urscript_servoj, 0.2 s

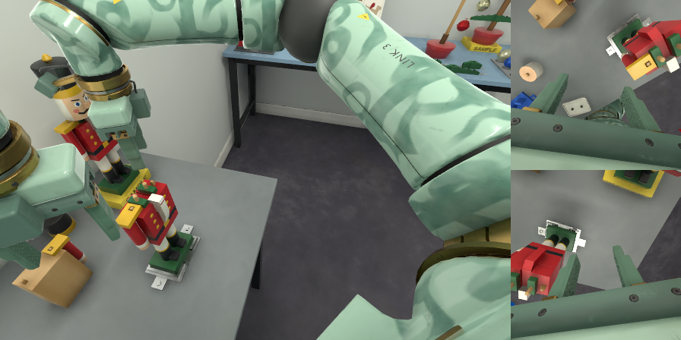R joints 118 19 -100 78 -109 107 -44, 578 -89 199, -2 1 -100, 92 -39 -2, 48. L joints 116 20 -85 109 143 -117 -63, 428 34 230, 0 1 -100, -23 -97 -1, 76. Torso joints 216. Base. Camera 184 -50 499, 54 -43 -72, -62 -78 0
servoj([2.0555, 0.3365, -1.7432, 1.3598, -1.8990, 1.8615, -0.7602]) # right
rq_move(144) # right
servoj([2.0211, 0.3420, -1.4831, 1.9070, 2.4901, -2.0443, -1.1079]) # left
rq_move(79) # left
set_torso([0.216])
set_base([0.000, 0.000, 0.0000])

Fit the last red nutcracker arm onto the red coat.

servoj([2.0254, 0.2132, -1.7472, 1.3020, -1.8846, 1.8130, -0.9543]) # right
servoj([2.0567, 0.4461, -1.5738, 2.0164, 2.4360, -1.9237, -0.8085]) # left
set_base([0.000, 0.000, -0.0003])
